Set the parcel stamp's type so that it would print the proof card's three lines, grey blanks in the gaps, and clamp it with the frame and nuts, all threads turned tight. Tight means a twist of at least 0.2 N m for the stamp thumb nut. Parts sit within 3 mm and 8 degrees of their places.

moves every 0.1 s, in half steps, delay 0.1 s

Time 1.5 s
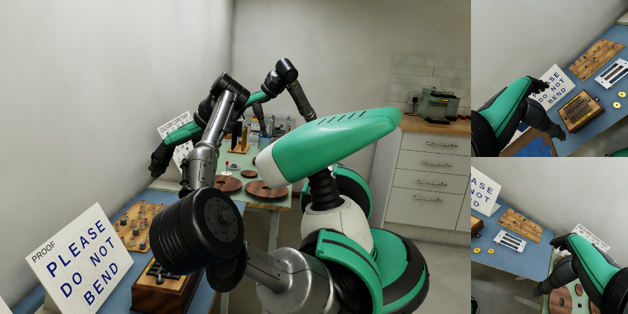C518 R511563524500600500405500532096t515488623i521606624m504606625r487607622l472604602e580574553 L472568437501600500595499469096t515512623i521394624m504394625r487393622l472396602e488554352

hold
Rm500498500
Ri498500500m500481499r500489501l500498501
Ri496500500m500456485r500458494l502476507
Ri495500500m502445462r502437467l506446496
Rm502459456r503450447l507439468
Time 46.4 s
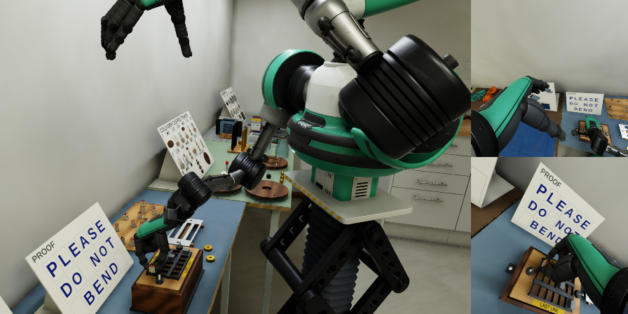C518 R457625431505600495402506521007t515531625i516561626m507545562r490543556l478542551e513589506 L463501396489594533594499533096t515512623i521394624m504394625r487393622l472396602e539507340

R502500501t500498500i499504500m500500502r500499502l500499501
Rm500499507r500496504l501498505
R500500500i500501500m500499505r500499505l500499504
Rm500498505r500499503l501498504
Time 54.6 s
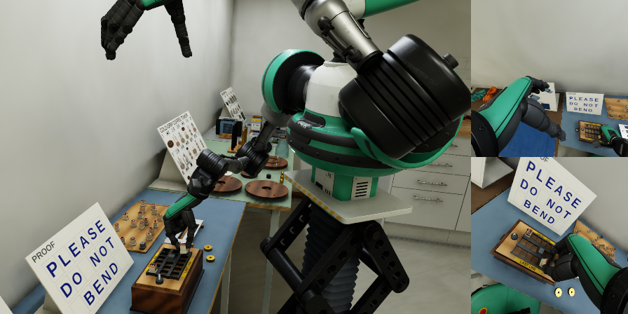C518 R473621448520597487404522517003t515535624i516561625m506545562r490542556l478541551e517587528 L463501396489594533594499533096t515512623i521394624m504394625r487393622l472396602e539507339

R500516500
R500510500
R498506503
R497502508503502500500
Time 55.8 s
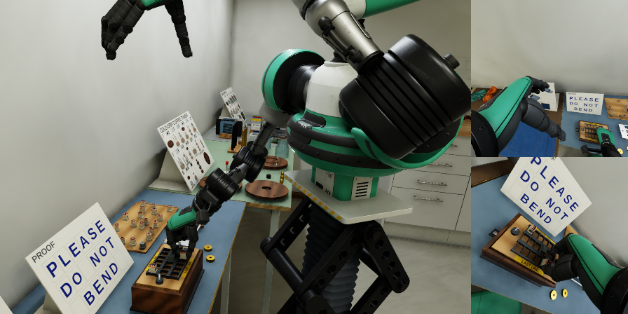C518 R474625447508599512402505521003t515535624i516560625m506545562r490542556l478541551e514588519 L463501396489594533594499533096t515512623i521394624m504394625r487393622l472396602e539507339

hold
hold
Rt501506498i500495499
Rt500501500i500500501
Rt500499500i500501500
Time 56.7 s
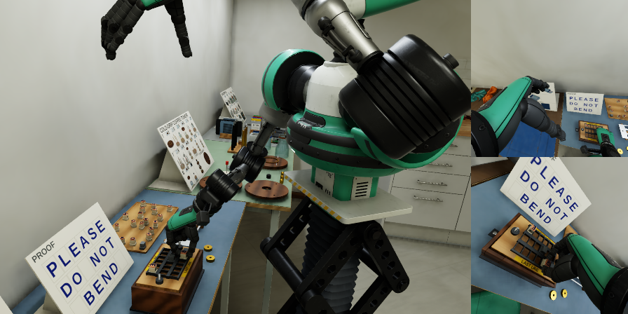C518 R473625447508599512402505521007t515532625i516561625m506545562r490542556l478541551e514588518 L463501396489594533594499533096t515512623i521394624m504394625r487393622l472396602e539507339

Ri500503500
Ri500503500
hold
Ri499503501
Rt500498500i499501501m500499503r500499502l500499501
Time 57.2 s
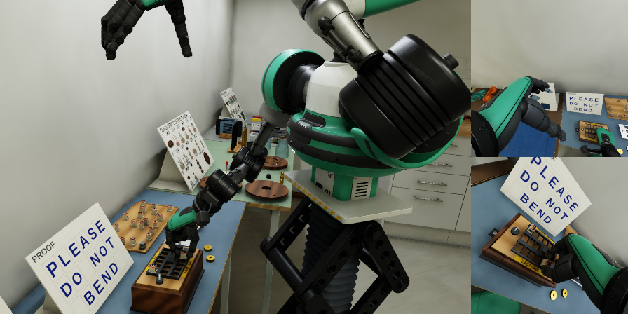C518 R473625447508599512402505521008t515531625i516564624m506545562r490542556l478541551e514588518 L463501396489594533594499533096t515512623i521394624m504394625r487393622l472396602e539507339

Ri499499501m500499506r500497503l501497503
R500496500m500500505r500498506l500498505
R500490500m500498505r500499504
R500480500m500498505r500500503l500500502
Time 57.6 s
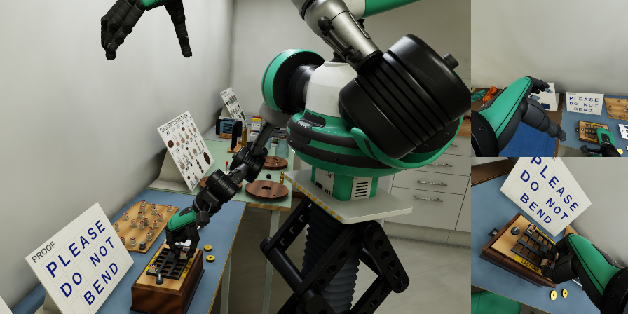C518 R473625447508599512402506521010t515530625i515565626m506544567r490540559l479539554e514588518 L463501396489594533594499533096t515512623i521394624m504394625r487393622l472396602e539507339

R495470506500502500500r500500502l501500502e488494503
R485464522500506503500r500500502e484492510
R468470546500514503500m500501502r500500502
R450482573498520503500r500500502l500500502
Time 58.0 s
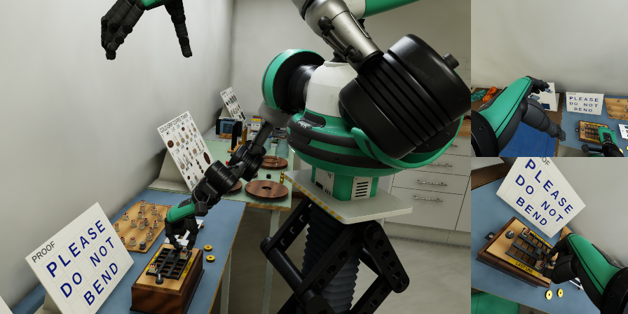C518 R471619450507599511403504524009t515530625i515564626m507542572r490540563l479539557e511587521 L463501396489594533594499533096t515512623i521394624m504394625r487393622l472396602e539507340

R437494588496524505500r500500502
R432500594498526506500m500501501
R431504596498528506500l500500501e500478554
R431512596498528506500e501478550
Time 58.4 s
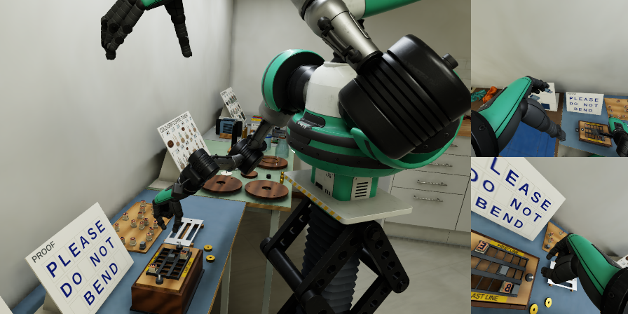C518 R459617466506599508408502539009t515530625i515564626m507543573r490540565l478539559e512584530 L463501396489594533594499533096t515512623i521394624m504394625r487393622l472396602e539507340

R432522594498528506500e505482542
R434530593496528505500e505486532
R435538591496528505500e504488524
R435542591496528505500e502490517
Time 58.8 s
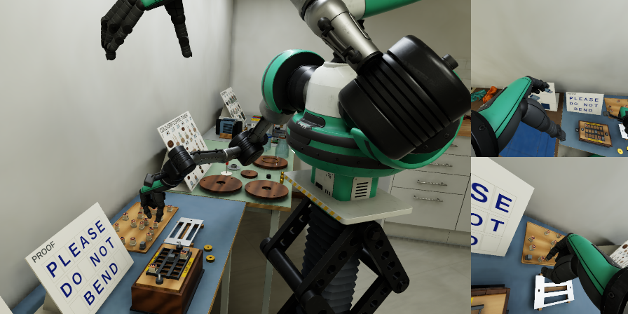C518 R445622487504600505418501557009t515530625i515564626m507544574r490540566l478539560e513580539 L463501396489594533594499533096t515512623i521394624m504394625r487393622l472396602e539507340

R439542587498526503500e498492509
R444540580498526503500e493494502
R451536568498522503500
R459530554498518503500
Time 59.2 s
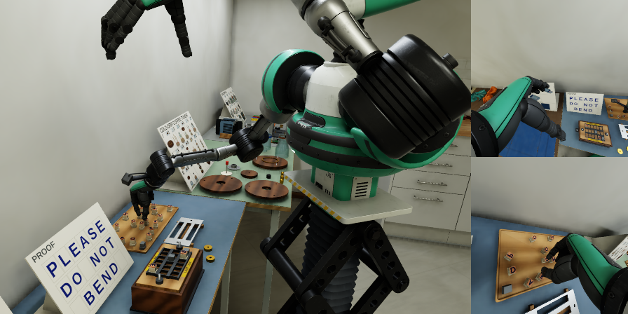C518 R431631505503600502431501573009t515530625i515564626m507544574r490540566l478539560e512578541 L463501396489594533594499533096t515512623i521394624m504394625r487393622l472396602e539507340

R470520540499512504500
R483510525500506503500
R492506514
R496502505
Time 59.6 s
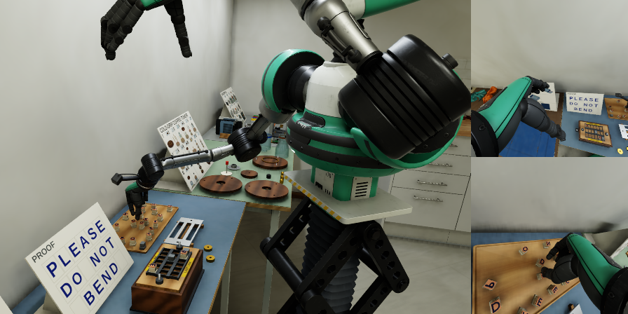C518 R424636515501600500439500579009t515530625i515564626m507544574r490540566l478539560e511578541 L463501396490594533594499533096t515512623i521394624m504394625r487393622l472396602e539507339

R499500502
R500500500500502500500
R500500500
hold
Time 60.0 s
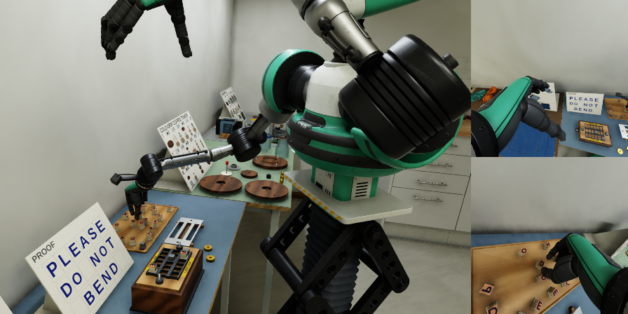C518 R424637516501600500439500579009t515530625i515564626m507544574r490540566l478539560e511578540 L463501396489594533594499533096t515512623i521394624m504394625r487393622l472396602e539507340

hold
hold
R497508498500504500500
R495516496500506500500
R495520496500506500500
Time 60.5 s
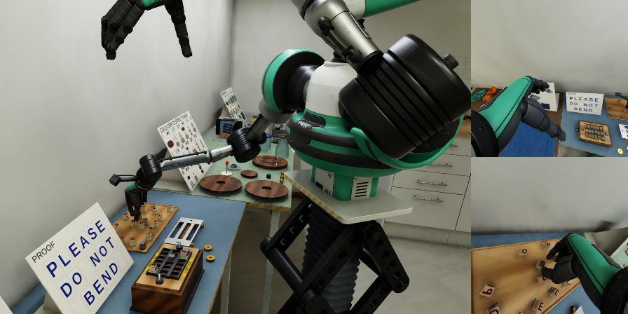C518 R423638515501600500441500581009t515530625i515564626m507544574r490540566l478539560e510578540 L463501396489594533594499533096t515512623i521394624m504394625r487393622l472396602e539507340

R498522499
R500520500
R500514500t500504500i500496500
Rt500506500i501494500
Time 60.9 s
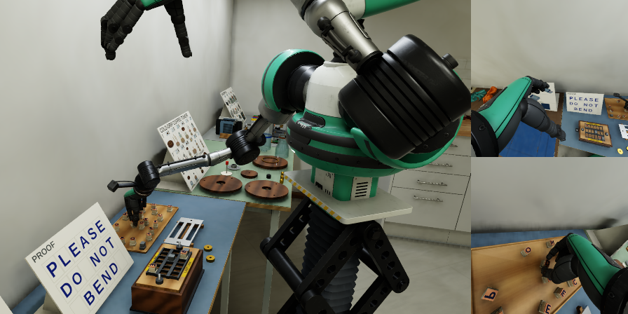C518 R423642515501600501442500582009t515530625i515564626m507544574r490540566l478539560e510580537 L463501396489594533594499533096t515512623i521394624m504394625r487393622l472396602e539507340

Rt500506500i501494500
Rt500502499i500497499
Rt501506498i501494498
Rt501510497i501490497m500500497r500501498l501501498
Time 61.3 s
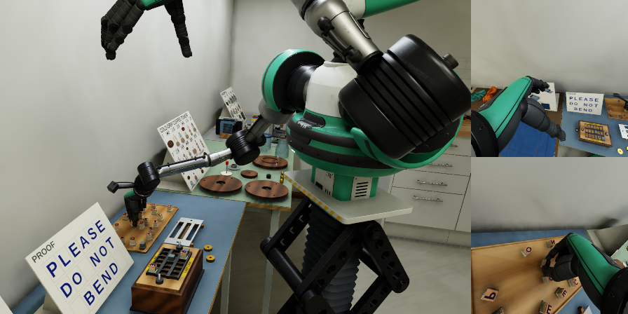C518 R423643515501600501442500582004t515533625i516560626m507544574r490540566l478539560e510580537 L463501396489594533594499533096t515512623i521394624m504394625r487393622l472396602e539507340

R502498501t501513496i502488496r500500497
R502486501m500500497l501501497
R500472500500498500500t501513496i502488496m500500497r500500497
R504456495503482500500m500500497r500500497l500500498
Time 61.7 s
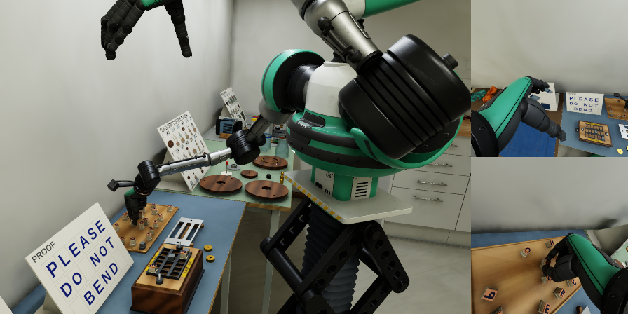C518 R423641515501600501442500582003t515534624i516559626m507544571r490540563l479540557e510580537 L463501396490594533594499533096t515512623i521394624m504394625r487393622l472396602e539507340

R507448488502460497500m500500497r500500497l500500498
R516452477502440494500e511464560
R523462465502426494500m500500497r500500497l500501498e513458564
R529472457502420494500e511456560
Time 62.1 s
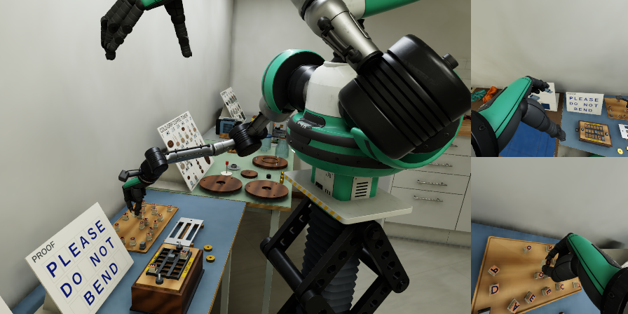C518 R425631511503600503418501558003t515534624i516559626m507544567r490540560l479540555e511575546 L463501396490594533594499533096t515512623i521394624m504394625r487393622l472396602e539507340

R530476452502420491500m500500497r500501498l500501498e507454552
R530478452500420490500e501452544
R530480452497420490500m500501498r499501499l500501498e494450539
R531480451496420489500
